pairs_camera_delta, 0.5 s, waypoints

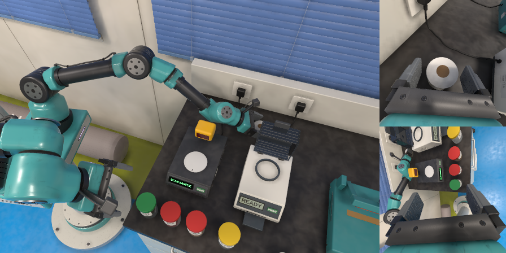R -168 147 602, 56 28 78, -21 96 -19, 94. L 300 -1 1099, 90 29 34, -3 80 -59, 84. Camera 932, -2 -60 -80

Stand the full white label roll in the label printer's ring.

R: position x=+0 y=+0 z=+0 | L: position x=+4 y=+6 z=+7 rotation rx=+0.0 ry=-0.1 rz=+0.0 grip=-29
